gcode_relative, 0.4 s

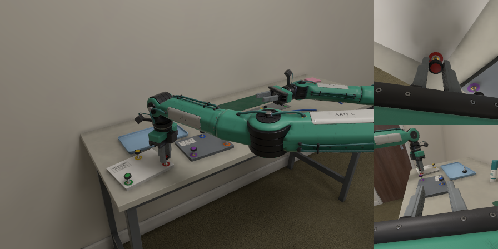R 735 156 147, 16 99 0, 99 -16 1, 40. L 697 662 43, 0 -1 -100, 47 -88 0, 24. Camera -41 1001 590, 77 -45 -46, -52 -85 -3

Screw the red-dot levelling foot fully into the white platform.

T1 G91 G1 X0.1 Y-0.1 Z0.0
T2 G91 G1 X0.2 Y-0.1 Z0.0 A0.0 B0.1 C13.5 S38.7
